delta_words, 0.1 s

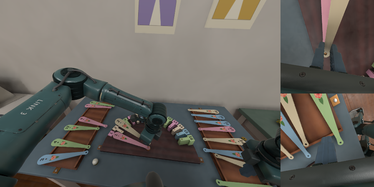R 383 430 123, 1 100 0, -36 0 -93, 0. L 30 450 256, -16 98 10, 52 -1 85, 14. Base. Camera 533, 0 56 83, 100 0 0

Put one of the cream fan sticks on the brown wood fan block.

R right 0 L down 9 close 14 B500500500
